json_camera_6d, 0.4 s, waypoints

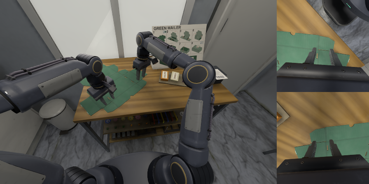R 15 -100 657, -8 72 68, -67 47 -57, 40. L -156 40 532, 7 61 79, -67 62 -42, 41. Base. Camera 485, 0 -67 -74
{"right": {"position": [0.015, -0.100, 0.657], "rotation": [0.739, 0.502, -0.449, -0.670, 0.472, -0.573], "gripper": 0.040}, "left": {"position": [-0.156, 0.040, 0.532], "rotation": [0.739, 0.498, -0.454, -0.670, 0.616, -0.415], "gripper": 0.041}, "base": [0.000, 0.000, 0.000]}

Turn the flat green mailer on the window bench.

{"right": {"position": [0.016, -0.088, 0.672], "rotation": [0.738, 0.503, -0.449, -0.670, 0.471, -0.573], "gripper": 0.040}, "left": {"position": [-0.156, 0.053, 0.546], "rotation": [0.739, 0.497, -0.455, -0.670, 0.615, -0.415], "gripper": 0.041}, "base": [0.000, 0.000, 0.000]}
